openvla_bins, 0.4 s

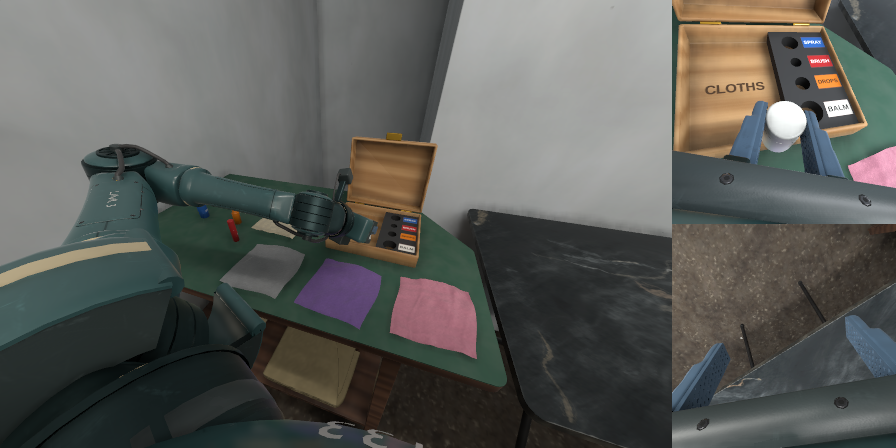R 532 241 61, 0 81 58, -75 -38 54, 110. L 70 5 534, 52 10 85, 77 37 -52, 32. Base. Head 41 35. Camera 412, 0 -81 -58

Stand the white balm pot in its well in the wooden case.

128 128 128 128 128 128 255 152 143 116 128 128 128 63 128 128 128 128 128
